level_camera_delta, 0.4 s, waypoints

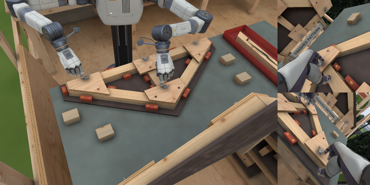R -296 739 677, 0 100 1, 65 1 -76, 33, tips 15 15 124, 15 83 125, 7 44 74, -10 40 66, -22 39 60. L 112 740 639, 0 100 0, -17 0 99, 34, tips 15 -14 125, 15 -83 126, 7 -44 74, -9 -40 66, -21 -39 59. Camera 817, 1 80 60, 100 -1 0

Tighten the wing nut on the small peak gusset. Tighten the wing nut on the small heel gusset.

R506501526500500500497t500500500i501494500m500500500r500500500l500500500 L519500520500500500497t500500500i500506499m500500500r500500500l500500499
